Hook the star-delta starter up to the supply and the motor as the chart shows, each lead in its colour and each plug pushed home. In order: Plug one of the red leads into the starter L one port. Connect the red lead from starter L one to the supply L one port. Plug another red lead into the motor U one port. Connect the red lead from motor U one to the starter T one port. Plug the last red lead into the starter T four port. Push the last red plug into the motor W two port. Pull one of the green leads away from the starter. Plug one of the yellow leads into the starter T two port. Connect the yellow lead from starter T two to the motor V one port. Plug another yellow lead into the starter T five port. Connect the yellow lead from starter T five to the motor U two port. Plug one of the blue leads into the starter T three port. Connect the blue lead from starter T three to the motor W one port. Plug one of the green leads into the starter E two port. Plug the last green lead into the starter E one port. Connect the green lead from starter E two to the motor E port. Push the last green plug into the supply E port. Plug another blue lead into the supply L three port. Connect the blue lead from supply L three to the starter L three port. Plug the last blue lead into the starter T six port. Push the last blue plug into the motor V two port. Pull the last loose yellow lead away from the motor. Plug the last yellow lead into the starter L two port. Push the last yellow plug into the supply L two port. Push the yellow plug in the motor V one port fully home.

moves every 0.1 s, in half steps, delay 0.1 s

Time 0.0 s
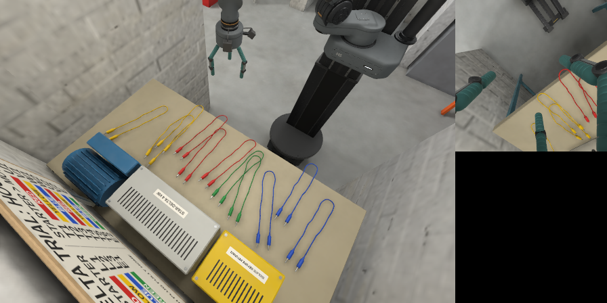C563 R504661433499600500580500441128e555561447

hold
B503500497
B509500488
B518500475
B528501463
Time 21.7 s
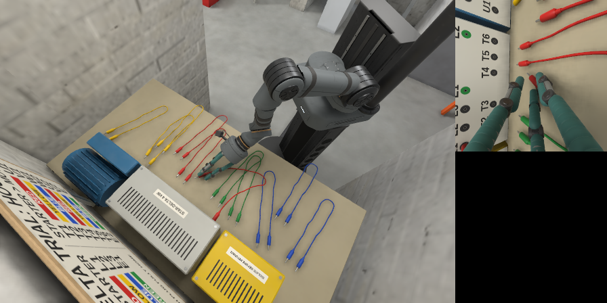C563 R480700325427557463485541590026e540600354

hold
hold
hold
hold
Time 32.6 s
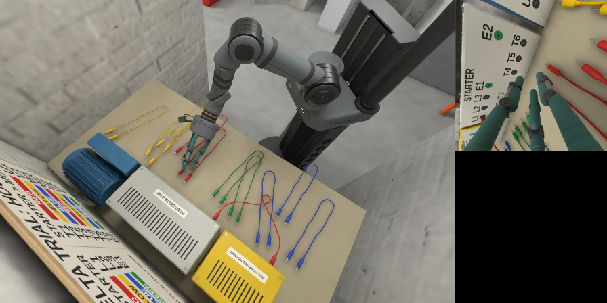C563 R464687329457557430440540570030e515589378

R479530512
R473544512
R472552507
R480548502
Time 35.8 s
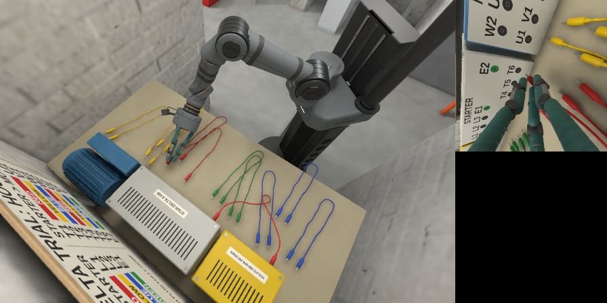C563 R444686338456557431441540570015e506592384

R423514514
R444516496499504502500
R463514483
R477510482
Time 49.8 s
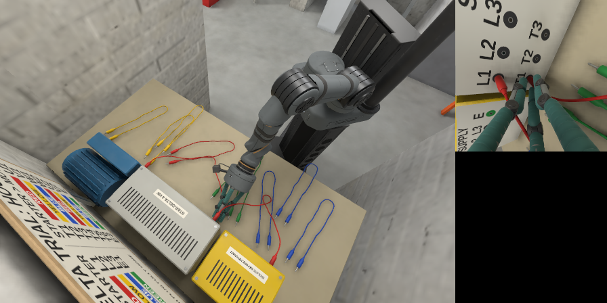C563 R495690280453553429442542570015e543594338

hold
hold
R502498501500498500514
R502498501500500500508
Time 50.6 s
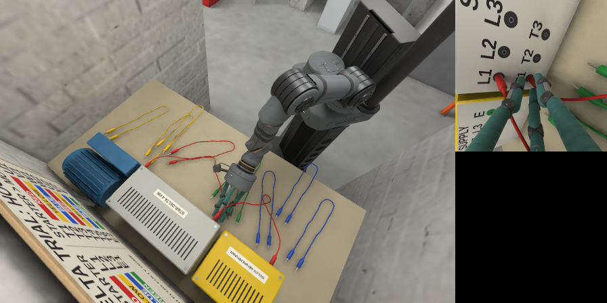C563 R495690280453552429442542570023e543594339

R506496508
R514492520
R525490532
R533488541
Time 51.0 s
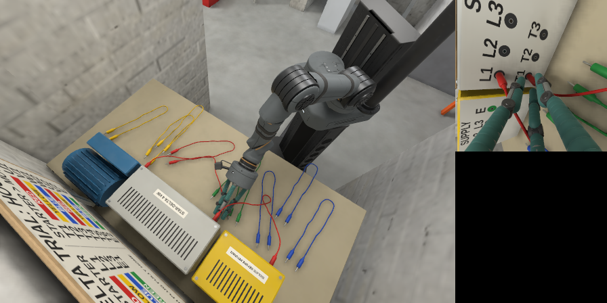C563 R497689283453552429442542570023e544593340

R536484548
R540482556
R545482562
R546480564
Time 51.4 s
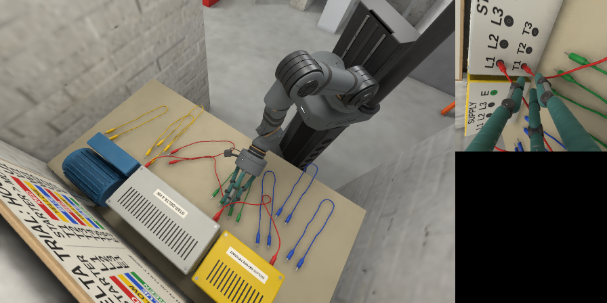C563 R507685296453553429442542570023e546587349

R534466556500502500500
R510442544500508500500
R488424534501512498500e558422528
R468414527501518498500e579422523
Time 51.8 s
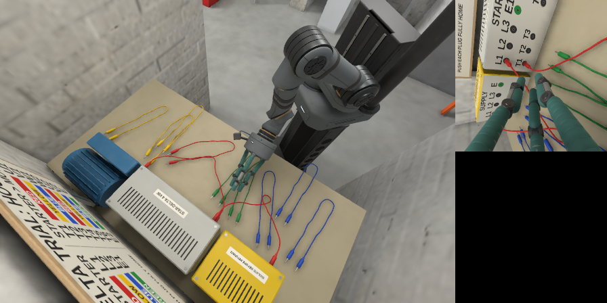C563 R511675306450553431445542572023e549580356

R444422529501520498500e565438520
R422444537501520498500
R405470544501522498500
R398490546503520499500
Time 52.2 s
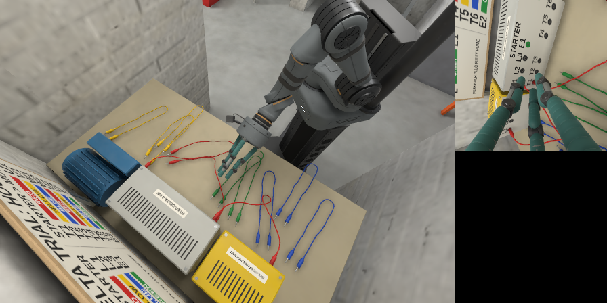C563 R494660314440554441459542581023e560566362

R402498547503518499500
R404500547500520500500
R404508547500522500500
R406524546503522499500
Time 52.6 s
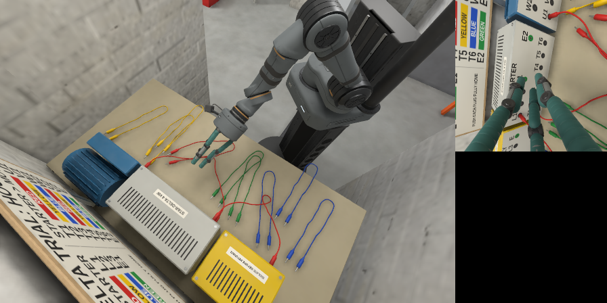C563 R473661325433555451471542586023e551568364

R414546542503522499506
R428568537500522500500
R446580528500522500500
R461584523502520501500
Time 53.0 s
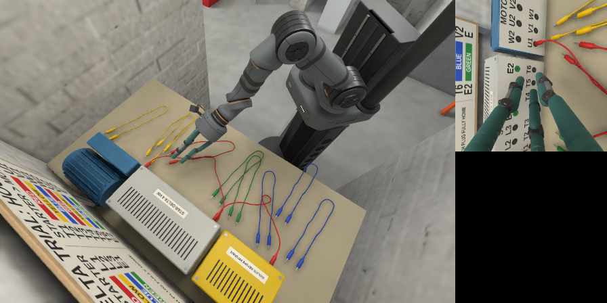C563 R456674333427556462486542590029e538580363

R474576514502516501500
R484558509502512501500
R492534506502506501500
R499516502
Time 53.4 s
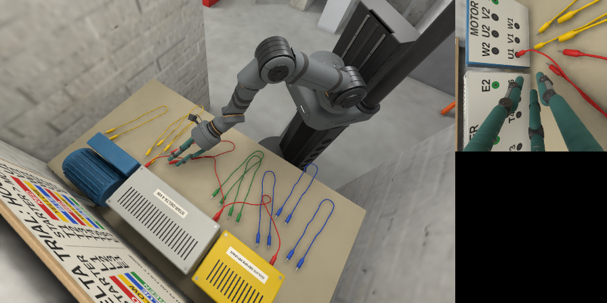C563 R452686335424557469493541591029e533590361

hold
hold
hold
R490508505500506500477
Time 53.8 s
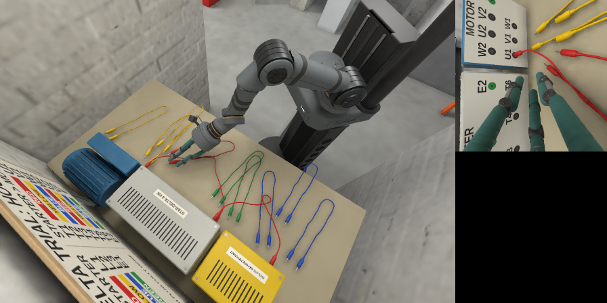C563 R452687335423557469494541591029e532591360

R480520510500510500500
R480540508
R487554506
R492542512
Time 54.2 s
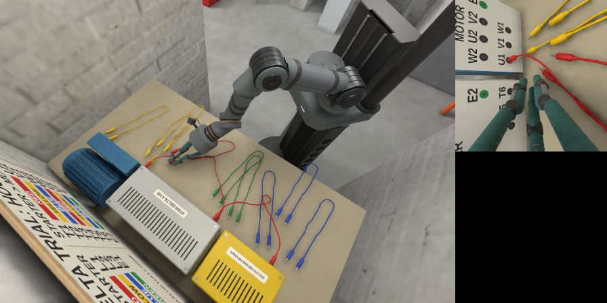C563 R448695337422557473498541591006e528599360

R491518520500500500524
R494504517
hold
hold
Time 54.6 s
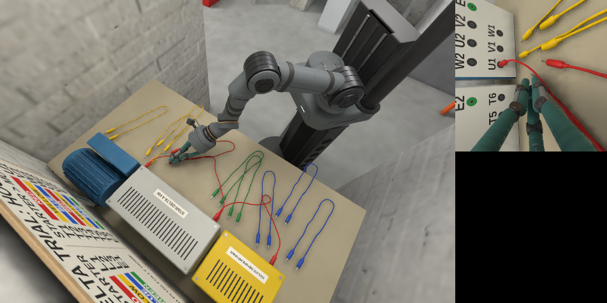C563 R447698340422557473498541591014e526601362

hold
hold
R500502500
R500514500
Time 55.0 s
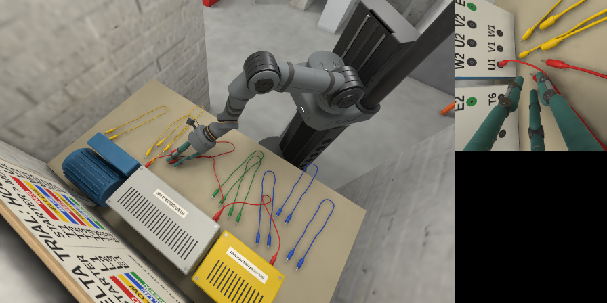C563 R447698340422557473498541591030e526601362

R500524500
R502518501
hold
hold
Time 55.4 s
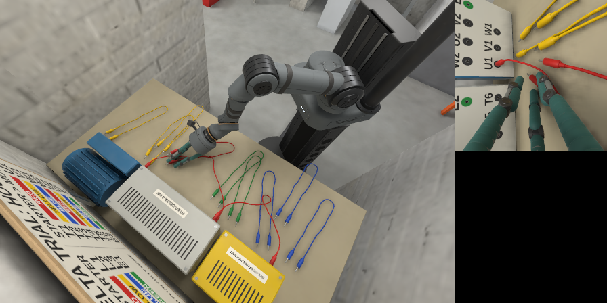C563 R447700340422556472497541591030e525604362

R500510500501500498490
R500510500501500498490
R499508502501502498471
R498506506501502498500
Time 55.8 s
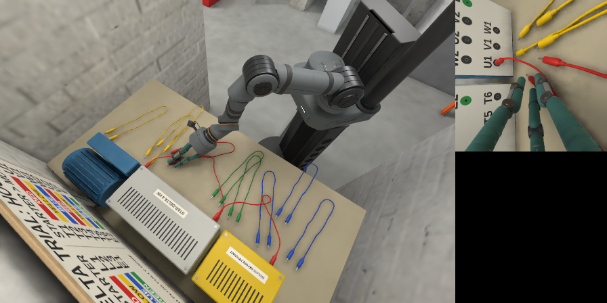C563 R447701339422556473498541591017e525604361

hold
hold
hold
hold
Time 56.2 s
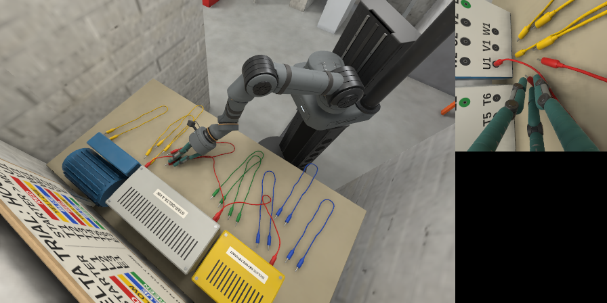C563 R447701340422557473498541591016e525604362

hold
hold
R516496503
R534486505
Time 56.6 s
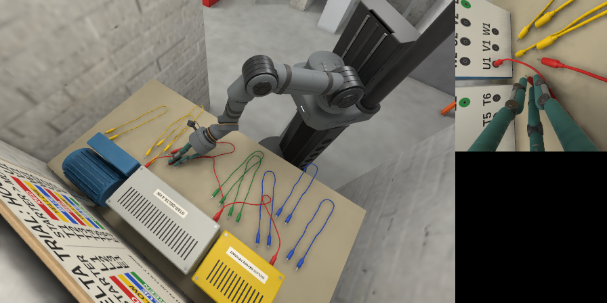C563 R447701340422557473498541591015e525604362

R545470505
R549460504
R546454496500494500500
R534452486500488500500
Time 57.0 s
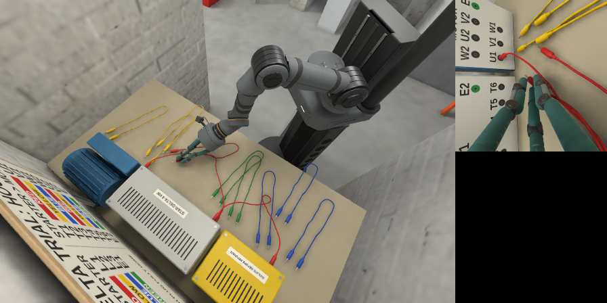C563 R457694341422557472497541591015e531597362

R521462469500476500500e515462511
R509476455500468500500e500482513
R507488448498464499500
R509494444498462499500
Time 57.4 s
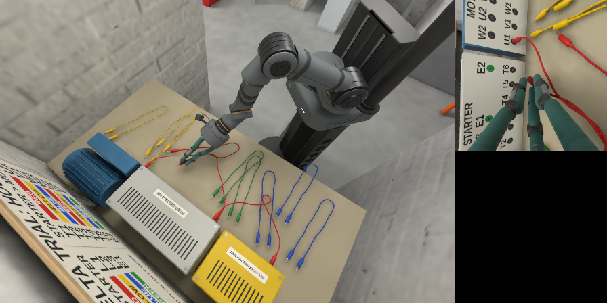C563 R462686333429557459480540589015e535589364

R510500444500462500500
R510502446500462500500
R507508448498464499500
R503512454498468499500
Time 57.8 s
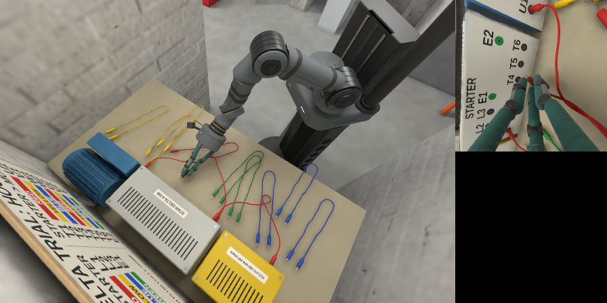C563 R464687321443557441457540581015e529589365

R500512464500474500500
R497510472500480500500
R492508474
R488508479
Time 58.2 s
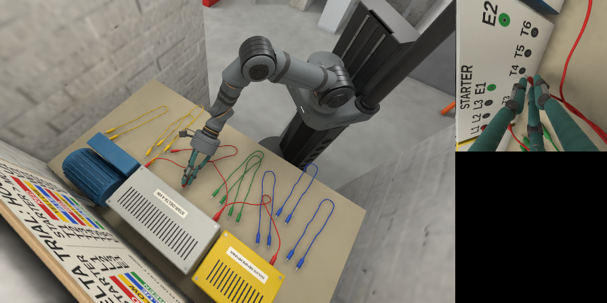C563 R463689313455557432443541572015e521594365

R494506487500500500500
hold
hold
hold
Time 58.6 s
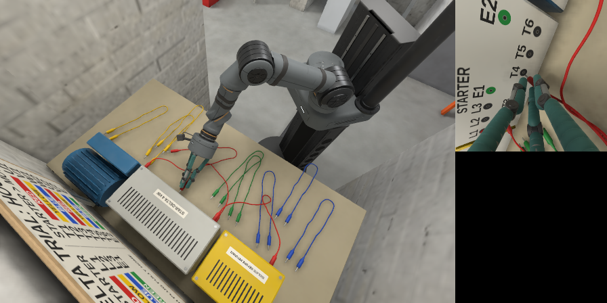C563 R462690311455557432443541572015e521595364

R497500497500502500500
R496498494500506500500
R494498492
R492500491
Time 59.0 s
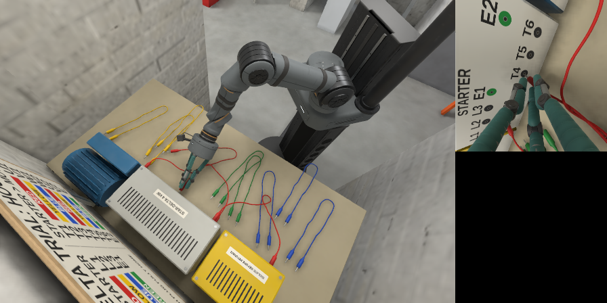C563 R462690310453557433445541573015e522595362

R491500490
R491500489
hold
hold
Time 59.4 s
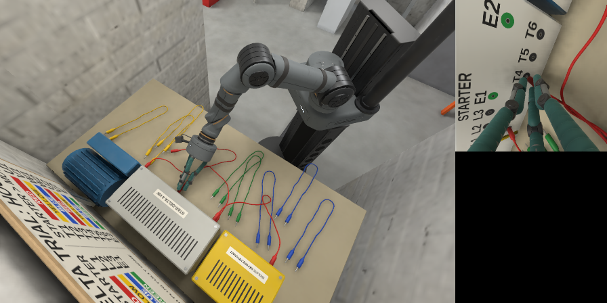C563 R460690309453557433445541573015e521595361

hold
R498500495497500503500
R494500492494500504500
R495500490494500504500
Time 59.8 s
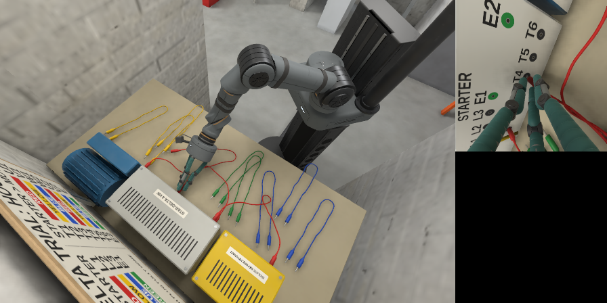C563 R460690308452556432445541573015e521596361

R494498492494500504500
R495498490494500506500
R492496487494500506500
R490496480494498504500
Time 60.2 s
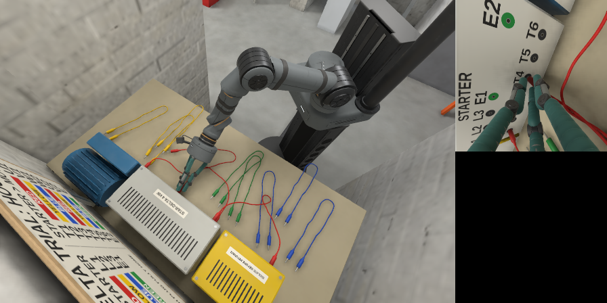C563 R460690308450552431445542572015e521598361

R488498475
R489498477
R493498485
R496498492
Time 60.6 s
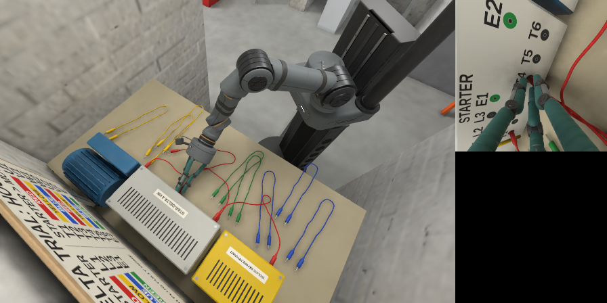C563 R459690307450552430444543571015e521599360

R500498500
R501498503
hold
hold
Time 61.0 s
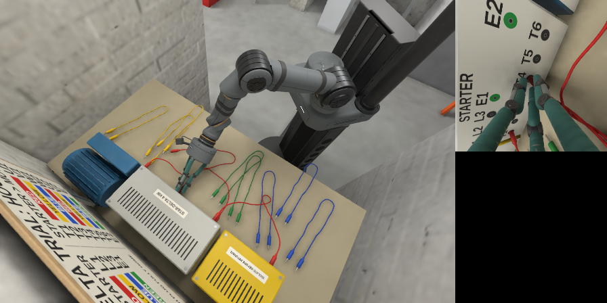C563 R459690307450551430443543571015e521599361

R500498500499500502515
R500498500499500502508
hold
hold
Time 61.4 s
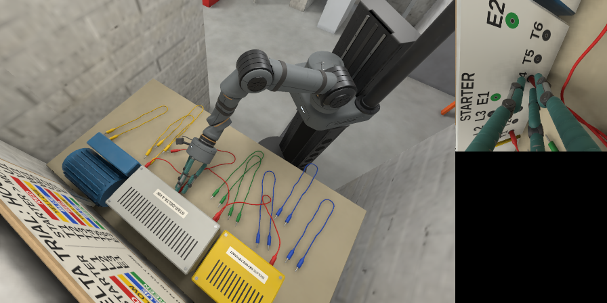C563 R459690306450550429443542570024e521599361

R502494505500500500506
R508482513
R513470523501502498500
R514464532501506498500
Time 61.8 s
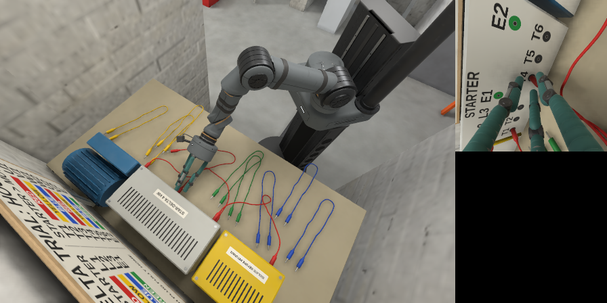C563 R460687309449550430443542571030e522598362

R509464541501514498500
R503468552501524498500
R496474560501530496500
R487482563501532496500
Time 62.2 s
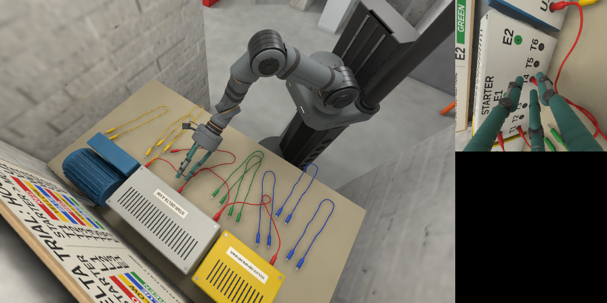C563 R462680319441551438454543578030e528589365

R477492566503534497500
R471500566503534497500
R472510562503534497500
R475518561503534497500
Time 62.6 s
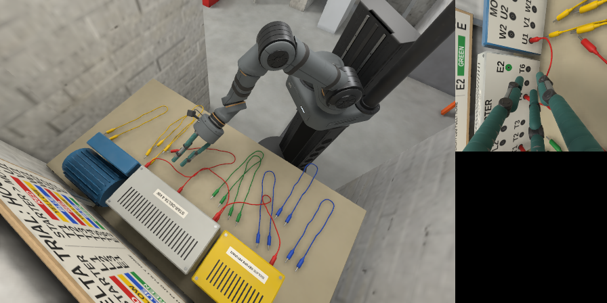C563 R456679335428554457479542588030e533585367

R479526554503532497500
R483534549503530497500
R489532539501524498500
R493526527501518498500
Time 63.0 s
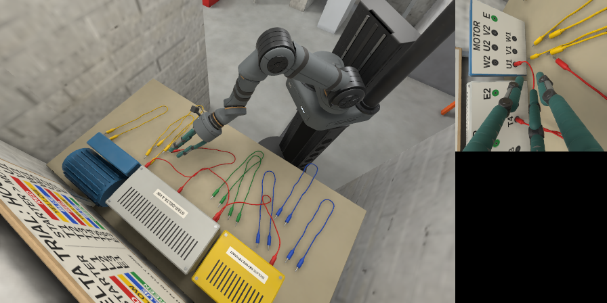C563 R452684345422556472498542591030e533588366

R494516517503512499500
hold
hold
hold
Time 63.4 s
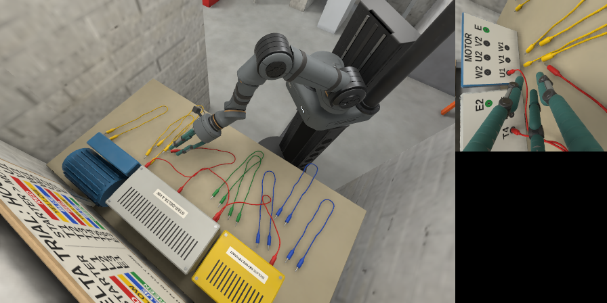C563 R451687348421557478505541591030e532590365

R500500500
R498508506
R494522519500502500500
R489538526
R485550526500502500500
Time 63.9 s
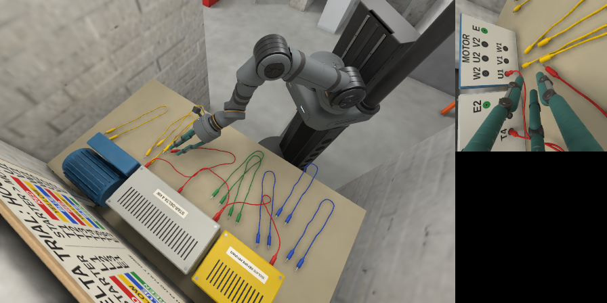C563 R450690351420557479505541591030e530594367

R485550518
R490542505
R496526501500500500494
R498512499
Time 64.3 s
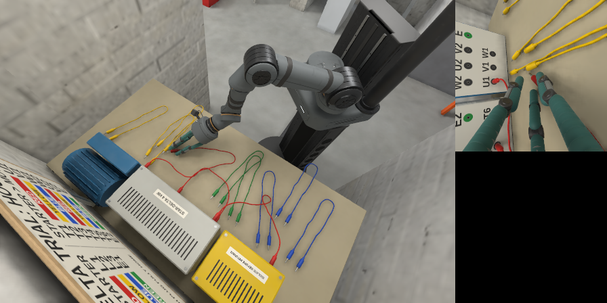C563 R448700354420557480506541591029e525602368

R497510501500500500492
hold
R497506501501502498503
R497506501501502498490
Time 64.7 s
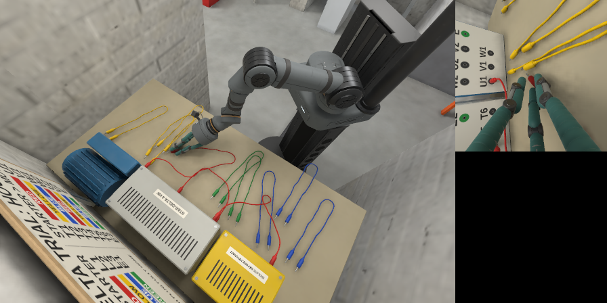C563 R448700353420556479505541591021e525603368

R497506501500500500490
R497506501500500500490
R497504503500502500491
R499504502501502498492
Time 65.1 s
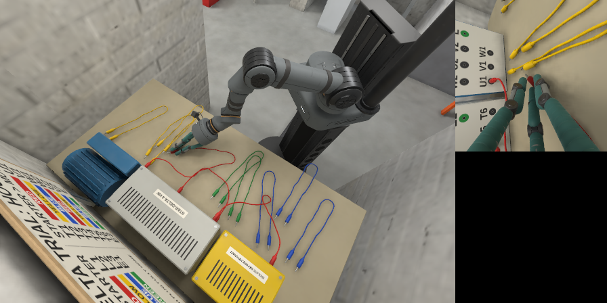C563 R448701353420556479505541591016e525603368

R499504502501500498492
hold
hold
R509498503
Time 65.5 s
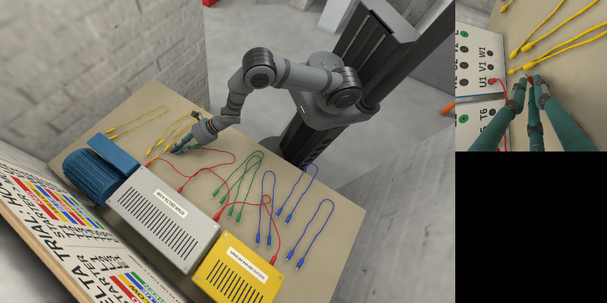C563 R448701353420557479505541591016e525603368

R526490505e522486503
R540476505
R551462507
R546456507
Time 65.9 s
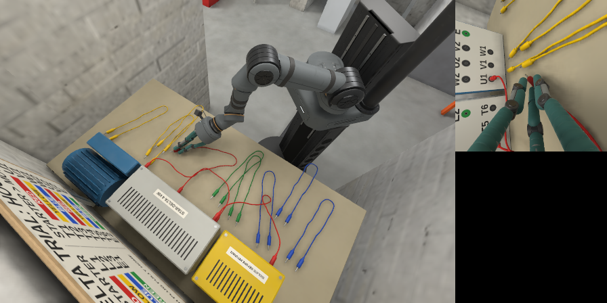C563 R453698354420557480506541591016e529600369

R536460506
R522472503
R508488501
hold
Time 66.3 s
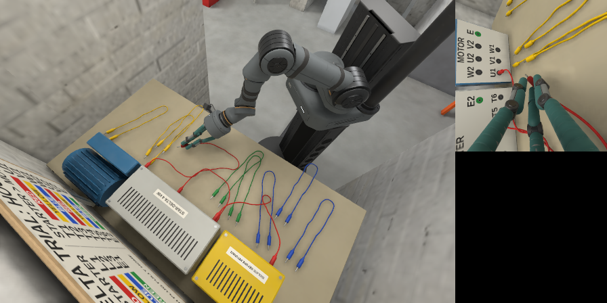C563 R461690356420557480506541591016e536591370

hold
hold
hold
R496486499500494500500
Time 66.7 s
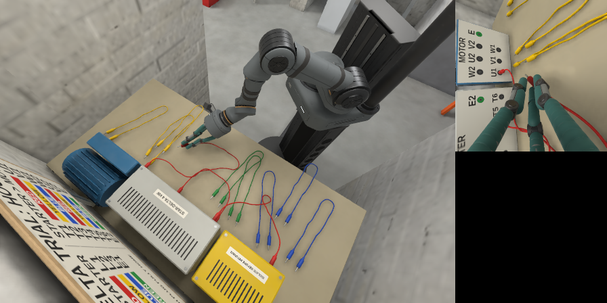C563 R461690356420557480506541591016e535591370

R489468494500486500500
R482448490500478500500
R478436484498472499500
R470432481498466499500
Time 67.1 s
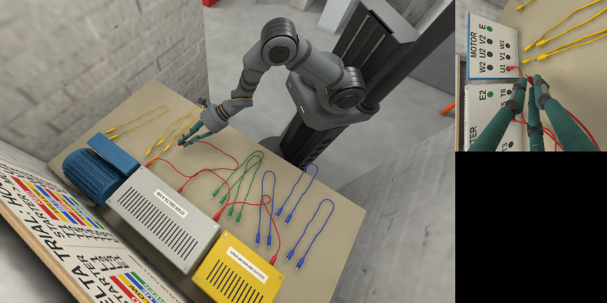C563 R458679353424557468492541591016e535583374

R460438480499462502500
R448456478496462505500
R439472475491464508500
R431486472490464509500
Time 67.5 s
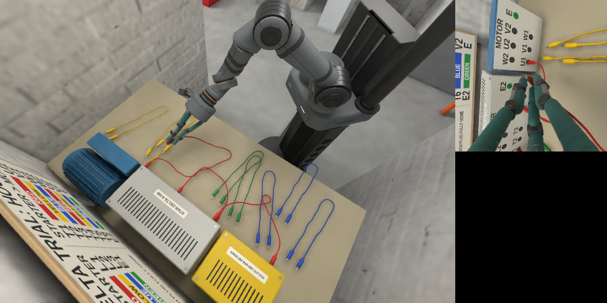C563 R447669348434554448467542585016e527579381

R427496471493464508500
R433508473497466503500
R442516478503472497500
R457518483508480494500
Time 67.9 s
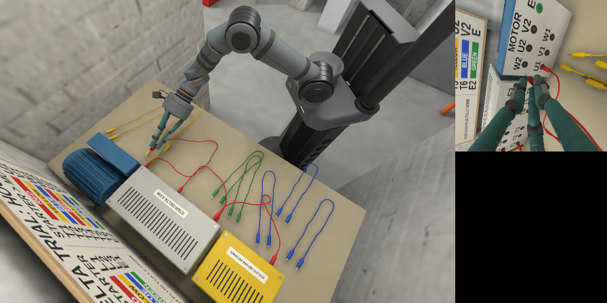C563 R434670343447552433448542574016e513586385

R472516484510486495500
R479512482
R483510482
R489506488500500500500
